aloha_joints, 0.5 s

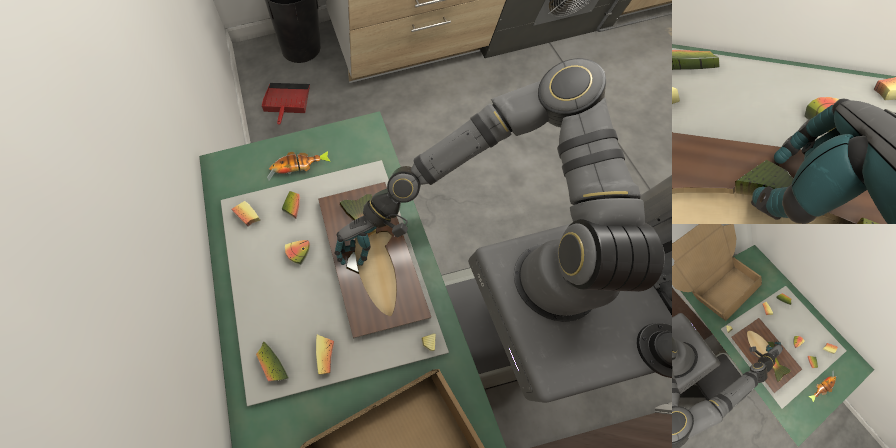R joints 107 74 61 118 -32 13 -14, 416 -169 41, 19 57 -80, 95 -30 1, 16, tips 12 19 104, 13 58 105, 6 37 53. Torso joints 575. Base. Camera 455 74 838, -3 -39 -92, -97 24 -7
[1.868, 1.299, 1.059, 2.067, -0.564, 0.223, -0.250, 0.20, 0.012, 0.019, 0.104, 0.013, 0.058, 0.105, 0.006, 0.037, 0.053, 0.575, 0.000, 0.000, 0.000]

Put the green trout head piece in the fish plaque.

[1.669, 1.370, 1.149, 1.684, -0.493, 0.440, -0.242, 0.61, 0.012, -0.003, 0.104, 0.013, 0.081, 0.105, 0.006, 0.036, 0.062, 0.575, 0.000, 0.000, 0.000]
